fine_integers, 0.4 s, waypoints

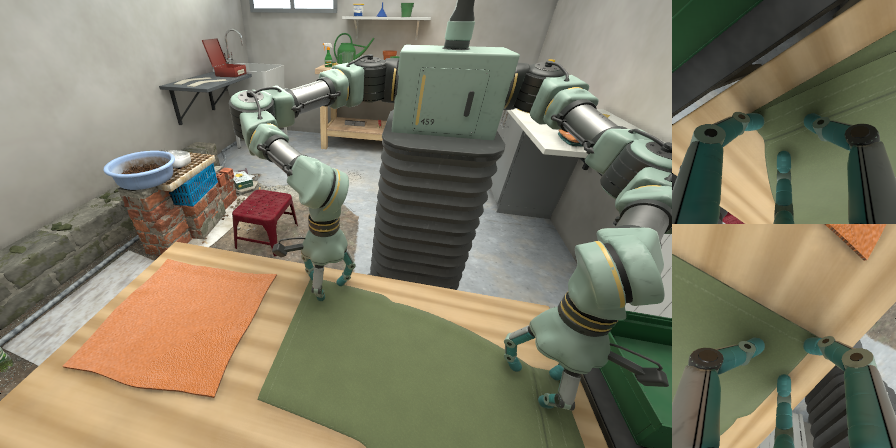R 513 -222 866, 0 0 -100, -100 0 0, 52, tips 0 -34 147, 29 17 147, -29 17 147. L 635 176 867, 0 0 -100, 100 0 0, 53, tips 0 34 147, 30 -17 146, -30 -17 146. Base. Camera 977 -88 1358, -80 -19 -57, -23 97 1
51288,-22163,86593,-22204,22214,8,5163,0,-3375,14651,2927,1709,14652,-2915,1711,14659,63513,17627,86669,22250,22174,15,5252,0,3417,14658,2978,-1714,14643,-2962,-1720,14638,0,0,0

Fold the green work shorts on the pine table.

51289,-22190,86260,-22228,22229,52,4179,0,-2873,14650,2527,1412,14650,-2516,1413,14659,63516,17599,86357,22260,22172,-44,4325,0,2907,14653,2572,-1519,14642,-2561,-1529,14638,7,6,4
